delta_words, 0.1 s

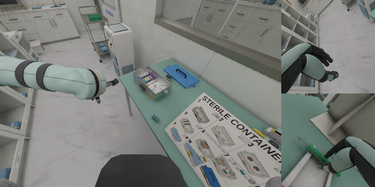R 551 558 56, -7 100 -4, -87 -8 -49, 5, tips 13 27 105, 13 52 106, 6 36 62. L -204 353 247, 0 100 0, 76 0 -65, 24, tips 12 -21 105, 18 -57 105, 4 -57 105. Base. Head 0 44. Camera 580, 0 78 62, 100 0 0

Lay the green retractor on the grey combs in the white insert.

R right 0 close 5t500506500i501494500m500500500 L right 0 tipaway 0 close 1t500500500i500500500m500500500 B500500500
